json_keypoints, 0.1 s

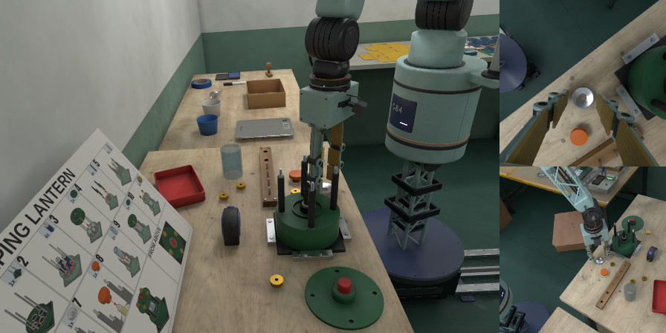R 640 322 41, 0 0 -100, 90 44 0, 62. Base. Camera 1049 998 525, -26 -83 -49, -94 33 -6
{"arm": {"points": [639.8, 321.6, 160.6, 603.2, 303.8, 40.5, 676.7, 339.8, 40.7]}, "base": [0.0, 0.0, 0.000]}

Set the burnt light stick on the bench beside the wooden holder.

{"arm": {"points": [640.2, 321.7, 209.5, 603.4, 303.9, 89.5, 677.0, 339.9, 89.6]}}
